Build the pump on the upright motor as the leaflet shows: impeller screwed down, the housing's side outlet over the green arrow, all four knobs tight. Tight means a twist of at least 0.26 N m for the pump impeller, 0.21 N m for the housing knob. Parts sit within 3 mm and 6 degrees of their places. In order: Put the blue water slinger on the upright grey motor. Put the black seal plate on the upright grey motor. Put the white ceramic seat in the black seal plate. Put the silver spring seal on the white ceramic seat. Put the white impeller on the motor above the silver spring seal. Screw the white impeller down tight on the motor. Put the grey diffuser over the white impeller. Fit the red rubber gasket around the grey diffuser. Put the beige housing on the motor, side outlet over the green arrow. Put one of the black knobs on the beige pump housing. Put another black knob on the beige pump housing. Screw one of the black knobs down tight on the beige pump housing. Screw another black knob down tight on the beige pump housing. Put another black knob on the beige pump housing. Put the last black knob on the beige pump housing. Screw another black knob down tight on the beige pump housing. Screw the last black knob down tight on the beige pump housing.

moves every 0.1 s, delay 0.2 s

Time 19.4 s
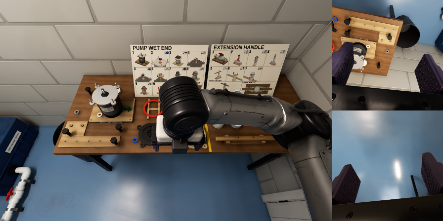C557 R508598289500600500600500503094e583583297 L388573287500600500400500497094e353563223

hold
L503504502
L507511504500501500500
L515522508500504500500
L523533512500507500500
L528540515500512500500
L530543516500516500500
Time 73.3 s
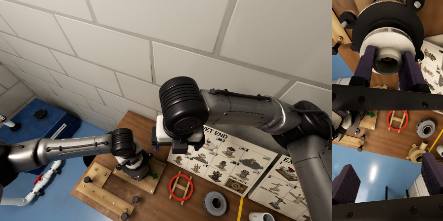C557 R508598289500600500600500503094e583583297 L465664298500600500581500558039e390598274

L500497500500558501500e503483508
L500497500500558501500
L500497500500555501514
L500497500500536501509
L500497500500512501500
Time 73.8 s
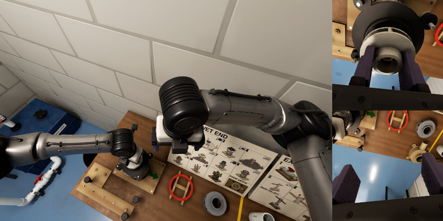C557 R508598289500600500600500503094e583583297 L465664298500600500591500459039e391591277

L500497500500481501500
L499500500500456500500
L499501499500443500500
L499501499500442500500
L500500500500442500500e499509496
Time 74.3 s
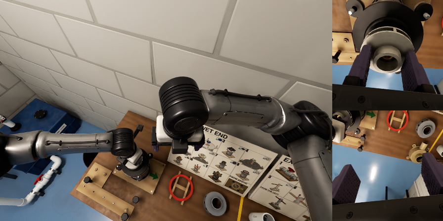C557 R508598289500600500600500503094e583584296 L466663298500600500590500457048e391591277

L500500500500442500500
L500500501500442500500
L500501500500441500500
L500500500500442501500
L500500500500442501500
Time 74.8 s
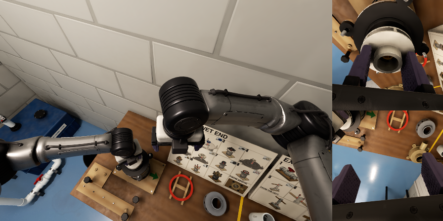C557 R508598289500600500600500503094e583584296 L465664298500600500583500556048e390597274

L500500500500443500500
L500500500501442500500
L500500500501442500500e500512494
L500500500500442500500
L500500500500442500500
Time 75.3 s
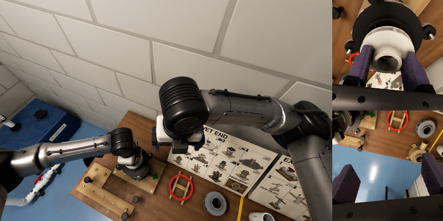C557 R508598289500600500600500503094e583583297 L465663298500600500493500600048e390604270

L500500500500442500500
L501501499500442500500
L500500500500442500500e502513492
L500500500501442500500
L500500500501443500500
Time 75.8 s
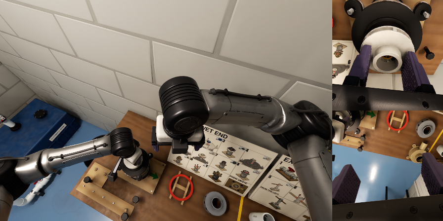C557 R508598289500600500600500503094e583583297 L465663298500600500410500544048e390612266

L500501499500442500500
L500500500500442500500e505515492
L500500501500442500500
L500500500500445500481
L500500499500464500500
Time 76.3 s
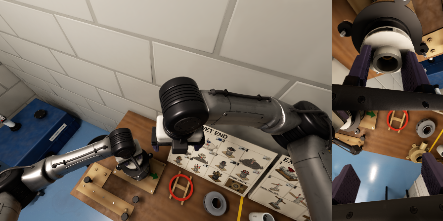C557 R508598289500600500600500503094e583584297 L465664298500600500417500445048e392620262

L500500500501489500500
L500500501500520500500
L500500500500544500500e494484510
L500500500500556500500
L500500500500558500500
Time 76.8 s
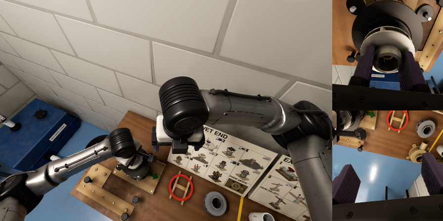C557 R508598289500600500600500503094e583583297 L465664298500600500446500416039e394624259

L500500500500559500500
L500500500500559500500
L500500500500558500500e497482510
L500500500500558500500
L500500500500558500500
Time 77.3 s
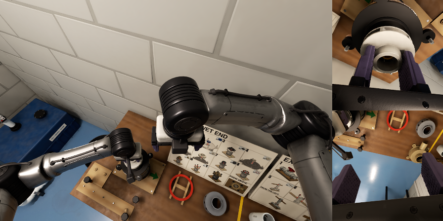C557 R508598289500600500600500503094e583583297 L465664298500600500400500502039e391615264

L500500500500558500500
L500500500500558500500
L500500500500558501500
L500500500500558501500e500484509
L500499500500559500500
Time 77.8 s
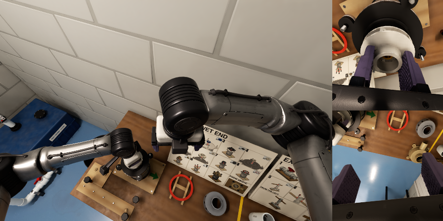C557 R508598289500600500600500503094e583584297 L465664298500600500452500587039e390607269

L500499500500558500500
L500499500500558500500
L500499500500558500500
L500499500500558500500
L500499500500559500500e502484508
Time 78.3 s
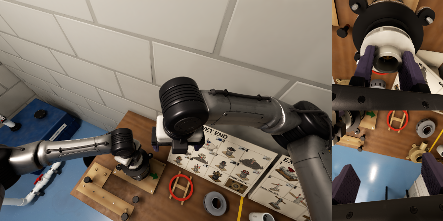C557 R508598289500600500600500503094e583584297 L465664298500600500551500586039e390600272

L500499500500559500500
L500499500500558501500
L500499500500558501500
L500499500500558501500
L500499500500555501515
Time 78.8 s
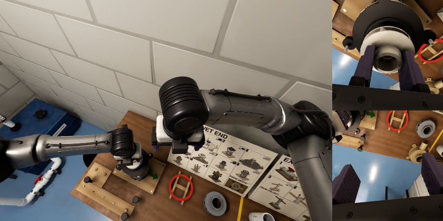C557 R508598289500600500600500503094e583583297 L465664298500600500600500499039e391593276

L500499500500536501509
L500499500500515501500
hold
L499499500500501501500
hold
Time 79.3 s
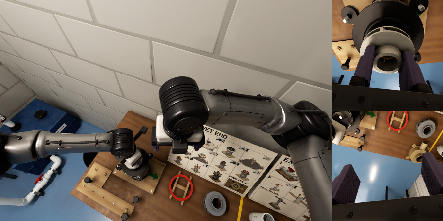C557 R508598289500600500600500503094e583583297 L466664298500600500573500432041e392589278

L500500500500500500500
hold
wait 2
L499500500500476500500
L499501500500453499500e497509495
L500501500500443499500
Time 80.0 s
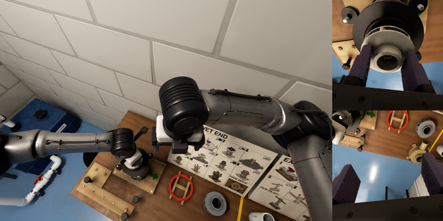C557 R508598289500600500600500503094e583583297 L465664298499600500573501431048e392589278

L500500500500442500500
L500500500500442500500
L500500500500442500500
L500500500500442500500e499511495
L500500500500442501500
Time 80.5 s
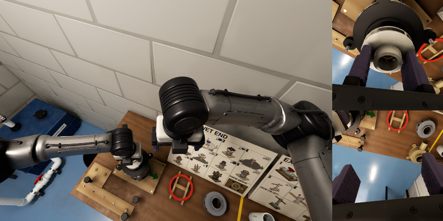C557 R508598289500600500600500503094e583583296 L465664298500600500598500519048e390595275

L500500500501442501500
L500500500500442500500
L500500499500442500500
L500500500500442500500
L500501500501442500500e500511494
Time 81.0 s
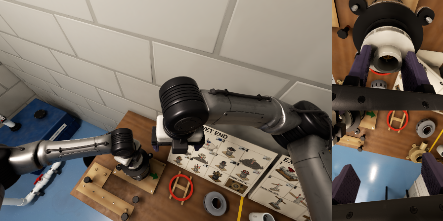C557 R508598289500600500600500503094e583583297 L465664298500600500534500594048e390601272

L500501500500442500500
L500500500500442500500
L500500500500442500500
L500500500500442500500
L500500500500442500500
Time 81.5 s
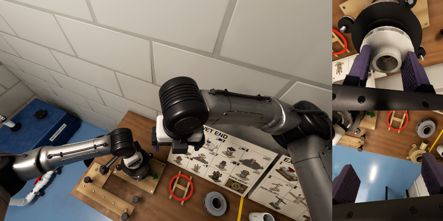C557 R508598289500600500600500503094e583583297 L465664298500600500435500576048e390608268

L500500500501442500500e503513493
L501500500500442500500
L500500500500443500500
L500500500500442500500
L500500500500442501500
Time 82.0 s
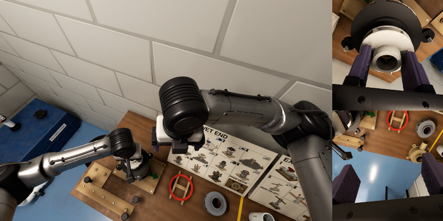C557 R508598289500600500600500503094e583583297 L465664298500600500402500482048e391616264

L500500500500445501481e506515491
L500501500501464500500
L500501500501489500500
L500500500500519500500
L500499500500543500500
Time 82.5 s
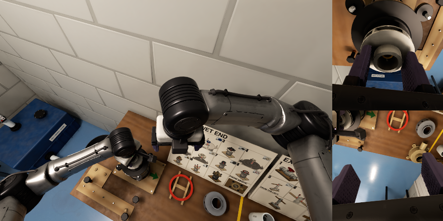C557 R508598289500600500600500503094e583584297 L465664298499600500455500411048e394624259

L500499500500555500500
L500499500499557500500e494481512
L500499500499557500500
L500499499500557500500
L499499499500556500500
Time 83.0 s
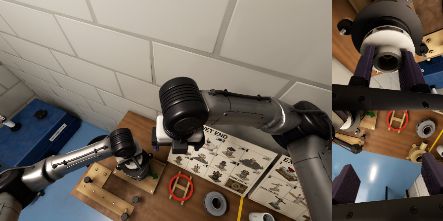C557 R508598289500600500600500503094e583584297 L465664298500600500408500460039e392618263

L499499499500556501500
L499499499500557501500
L499499500500557501500e498482510
L499499500500557501500
L499499500500557501500
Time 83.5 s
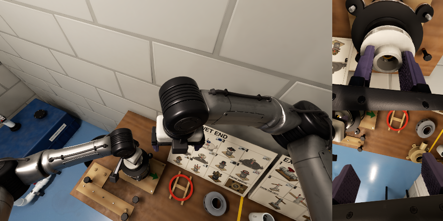C557 R508598289500600500600500503094e583583297 L465664298500600501418500557039e390611267

L499499500500556501500
L499499500500557501500
L499499500500557501500
L499499500500557500500
L499499500500557500500e501484508
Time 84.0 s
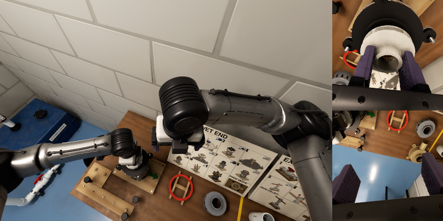C557 R508598289500600500600500503094e583583297 L466664298500600500505500600039e390603271

L499499500500557501500
L499499500500557500500
L500499499499558500500
L500499499500559500500
L499499499500555500500
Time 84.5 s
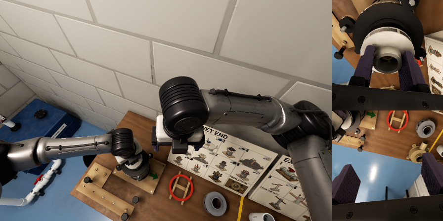C557 R508598289500600500600500503094e583583296 L465664298500600500587500550040e390596274

L499499499500535500500
L499499499499515501500
hold
hold
L499499501501515501500
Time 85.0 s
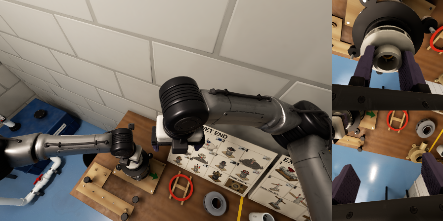C557 R508598289500600500600500503094e583583297 L465664298500600500598500480039e391592276

L499499501501530501500e501490504
L499499500500538500500
L499499500500536500500
L499499500500523501500
L499499500500510501500
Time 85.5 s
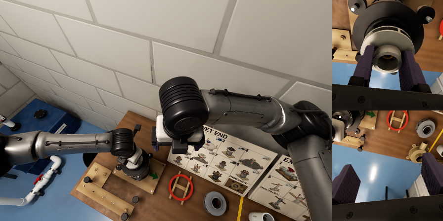C557 R508598289500600500600500503094e583583297 L465664298500600500586500449040e391590277

hold
hold
L499499501500501500514
L499499501500501500510
hold
hold
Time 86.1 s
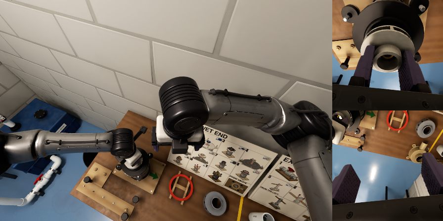C557 R508598289500600500600500503094e583583297 L465664298500600500575500433039e392588278

L500500499500501500500
hold
L500500500
hold
hold
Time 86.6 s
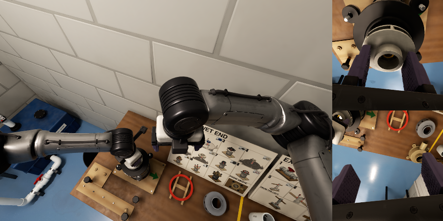C557 R508598289500600500600500503094e583583297 L465663298499600500574501432049e392588278

hold
R504507498e508498498 L500493500
R509516495500501500500e517494496 L498485500500498500500
R516529490500503500500e528489493 L488475502500491500500
R521539487500506500500e534490490 L476470503500483500500
R525545485500508500500e535504486 L464470504500475500500
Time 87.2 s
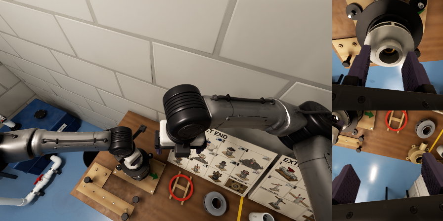C557 R511603288500600500600500502094e586583296 L464660298500600500575501434049e391587278

R526547484500510500500e532520483 L456477504500470500500
R527548483499510500500e530528480 L450483505500467500500
R527548483499511500470 L448486505499466500500
R526548484500511500500 L449490506500466500500
R526548484500511500500 L448494507500467500500
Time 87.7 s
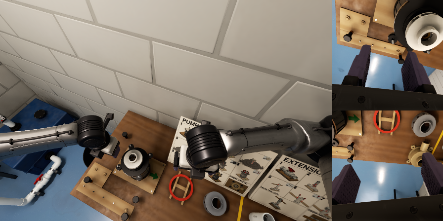C557 R524626280500600500599500486094e603587288 L443647300500600500598500478049e375579266

R526548484500510500500 L450499505500471500500e479493470
R527548485500510500500 L455502505500476500500
R527547485500510500500 L466504504500485500500
R527548484500511500500 L478504502
R527548484501511500500e522514468 L490502501500498500500
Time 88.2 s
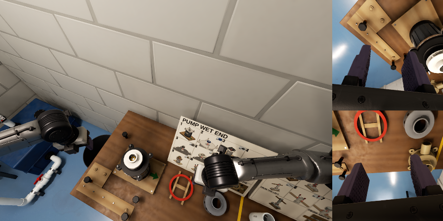C557 R538652272500600500595500468064e618601274 L418645303500600500596500529049e363575249

R526548484501511500500e519511470 L497501501
R526548485500510500500
R525547485500509500500
R524548486500508500500
R521546487500505500500
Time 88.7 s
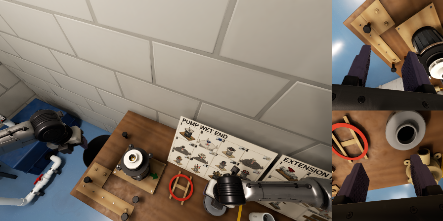C557 R551677264500600500587500450064e629609258 L414646303500600500595500533049e361576246

R514536491500502500500
R507524496e498505496
R502512500
hold
hold
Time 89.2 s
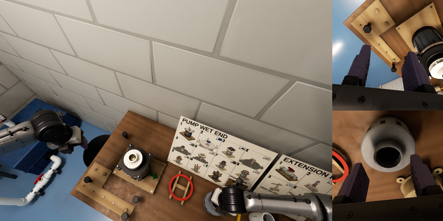C557 R559696260500600500584500445064e632614249 L414646303500600500595500532049e361576246

hold
hold
hold
R500505500500501500500
R500511499
R500515498
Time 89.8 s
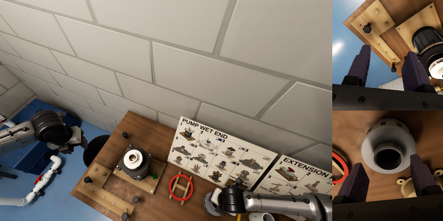C557 R559696260500600500583500445064e632614249 L414646303500600500595500532049e361576246

R500516499
R500515500
R500513500
hold
hold
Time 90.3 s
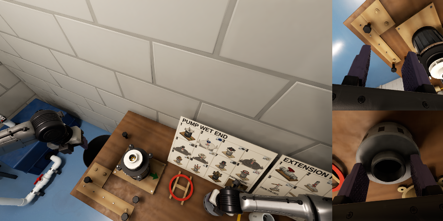C557 R559704259500600500583500444064e630617248 L414646303500600500595500532049e361576246

R500500500
R500500500501500500475
R500500500
R500500500500500500500
hold
hold
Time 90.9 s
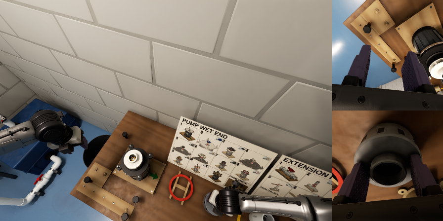C557 R559705259500600501583500444061e629618248 L414646303500600500595500532049e361576246

hold
R500496500
R500488500
R495477503
R486466507e499491513
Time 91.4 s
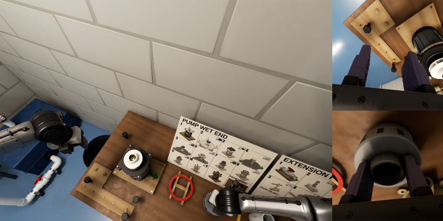C557 R559705259500600500583500444049e629618248 L414646303500600500595500532049e361576246

R475460511
R467460515
R462463516
R460465517
R459467518e468502533
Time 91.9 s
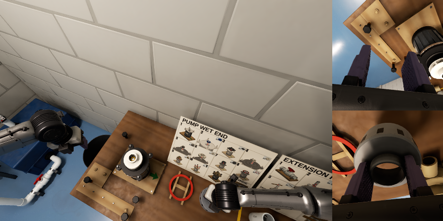C557 R550688263500600500583500444049e627615255 L414646303500600500595500532049e361576246

R459468518e465500534
R458468518e463499533
R458468518e461498531
R458468518e460496529
R458468518e459494528
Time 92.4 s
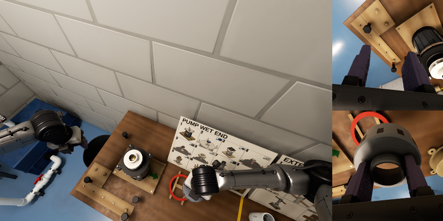C557 R529670272500600500583500444049e610616271 L414646303500600500595500532049e361576246

R458469518e458492526
R458470518e457490524
R456471519e455489521
R455473519e454488519
R454476519e454487516
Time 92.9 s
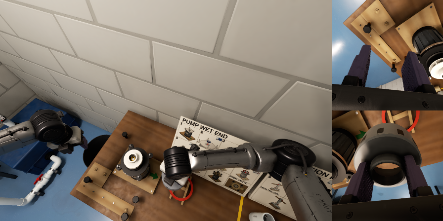C557 R507654281500600500583500444049e588613285 L414646303500600500595500532049e361576246

R453479520e452488513
R452483521e452487510
R450489521e451488507
R453501520e454493502
R460515518501501501500e461500497
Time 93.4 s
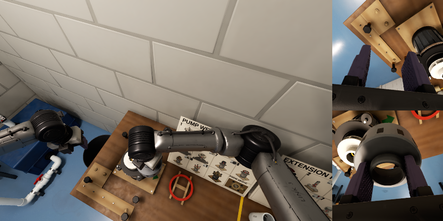C557 R483643291500600500583500444049e564606292 L414646303500600500595500532049e361576246

R472523512
R487523505
R497517502
R502509501500500500500
hold
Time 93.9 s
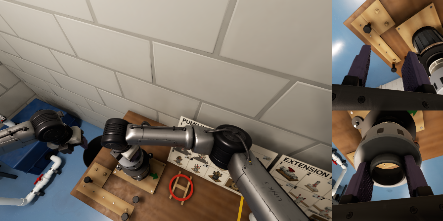C557 R465649298500600500583500444049e546606291 L414646303500600500595500532049e361576246

hold
hold
R501506499
R501513499
R501518499
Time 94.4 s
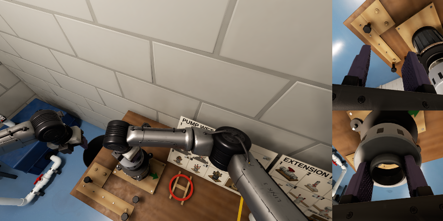C557 R465651298500600500583500444049e546607290 L414646303500600500595500532049e361576246

R501519500
R501518500
R501515500
R501511499
R500508499499500500500
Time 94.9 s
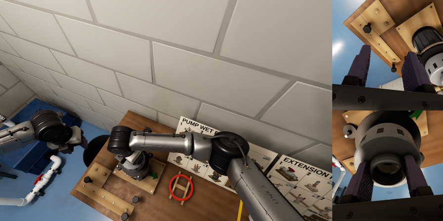C557 R466660298500600500582500443049e547612288 L414646303500600500595500532049e361576246

R500504500
hold
hold
R500500500500500500514
R500500500500500500510
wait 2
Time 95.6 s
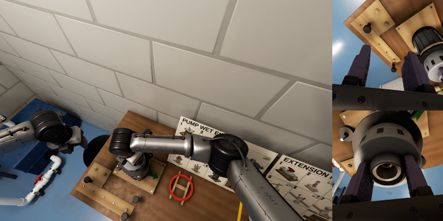C557 R466663298500600500583500444049e547613287 L414646303500600500595500532049e361576246

hold
hold
R500496500
R500489500
R505479497500496500500e506488507
R514469491500490500500
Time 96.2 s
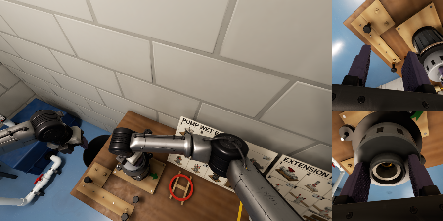C557 R466662298500600500583500444059e547613288 L414646303500600500595500532049e361576246

R526473483500482500500
R536488476500473500500
R540508472500467499500
R539523472500464499500
R536533474500464500471e534506495
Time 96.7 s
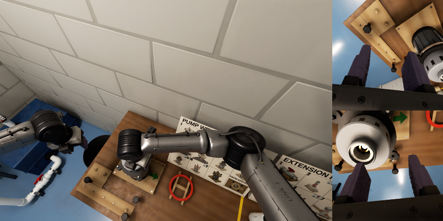C557 R477652290499600500596501471059e557608291 L414646303500600500595500532049e361576246

R534538477500464500500e531506494
R532540478499464500500e527506493
R530542479499464499500
R529543479500465500500
R528543480500465500500
